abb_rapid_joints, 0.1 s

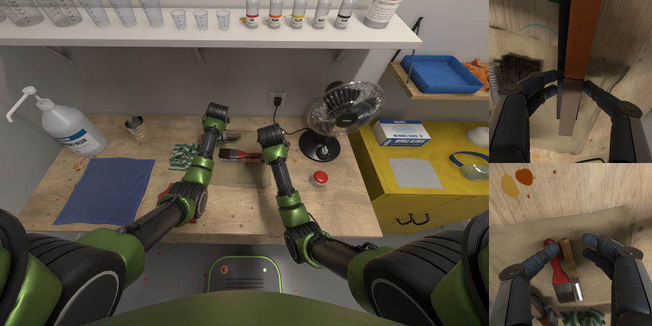R joints -18 13 106 -18 -82 -156, 572 -97 978, 0 -1 -100, -99 16 0, 32, tips 0 -25 146, 12 24 147, -12 24 147. L joints -12 32 70 -12 -64 -162, 716 111 942, 0 0 -100, 100 8 0, 31, tips 0 24 145, 12 -24 147, -12 -24 147. Torso joints 686. Base. Head 0 58. Camera 104 0 1677, 53 0 -85, 0 -100 0
T_ROB_R: MoveAbsJ [-18.0,13.0,105.6,-17.5,-82.0,-156.3], vmax, fine, tool0;
T_ROB_R: g_MoveTo 31.7;
T_ROB_R: Set_thumb [0.0,-24.8,145.5];
T_ROB_R: Set_index [11.5,24.0,146.8];
T_ROB_R: Set_middle [-11.5,23.9,146.5];
T_ROB_L: MoveAbsJ [-11.7,32.0,70.4,-11.8,-63.8,-162.3], vmax, fine, tool0;
T_ROB_L: g_MoveTo 31.4;
T_ROB_L: Set_thumb [0.0,24.1,145.1];
T_ROB_L: Set_index [11.5,-24.4,147.0];
T_ROB_L: Set_middle [-11.5,-24.4,146.7];
Set_torso [685.9];
Set_base [0.0,0.0,0.0];
Set_head [0.0,58.0];

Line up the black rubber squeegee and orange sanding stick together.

T_ROB_R: MoveAbsJ [-19.6,15.6,101.6,-17.7,-80.7,-155.8], vmax, fine, tool0;
T_ROB_R: g_MoveTo 31.9;
T_ROB_R: Set_thumb [0.0,-25.1,145.6];
T_ROB_R: Set_index [11.5,24.1,146.1];
T_ROB_R: Set_middle [-11.5,24.2,146.3];
T_ROB_L: MoveAbsJ [-10.0,32.5,69.9,-11.3,-63.6,-163.1], vmax, fine, tool0;
T_ROB_L: g_MoveTo 16.6;
T_ROB_L: Set_thumb [0.0,16.1,143.1];
T_ROB_L: Set_index [11.5,-15.4,144.0];
T_ROB_L: Set_middle [-11.5,-17.4,144.9];
Set_base [0.0,-0.1,0.0];
